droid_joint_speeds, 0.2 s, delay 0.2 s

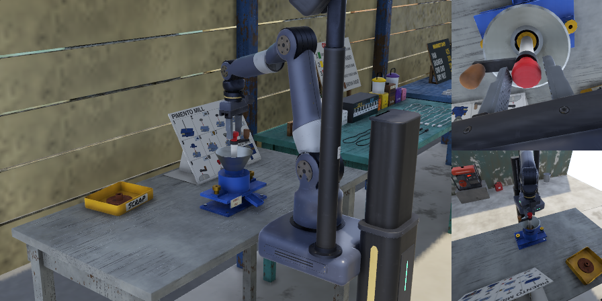R joints 15 23 82 0 75 159, 476 -115 260, 0 0 -100, -10 100 0, 42. Torso joints 520. Base. Camera -799 1441 817, 62 -73 -29, -77 -64 -1

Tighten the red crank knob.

[0.00, -0.01, 0.00, 0.00, -0.01, -2.03, 0.62, 0.000, 0.000, 0.000, 0.00]
